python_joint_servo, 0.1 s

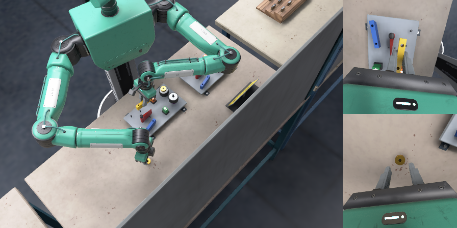R joints 89 35 -99 97 -92 80 19, 600 -144 922, 1 1 -100, -70 71 0, 43. L joints 80 20 -83 129 77 -86 30, 369 -38 990, 6 -25 -97, -98 -21 -1, 13. Torso joints 640. Camera 1210 -255 2420, -44 19 -88, 48 87 -6
right.servo_j([1.560, 0.605, -1.731, 1.700, -1.610, 1.396, 0.324])
right.gripper.move(0.043)
left.servo_j([1.400, 0.351, -1.444, 2.257, 1.348, -1.498, 0.521])
left.gripper.move(0.013)
torso.move(0.640)

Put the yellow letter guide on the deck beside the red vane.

left.servo_j([1.368, 0.261, -1.489, 2.208, 1.300, -1.468, 0.451])
left.gripper.move(0.000)
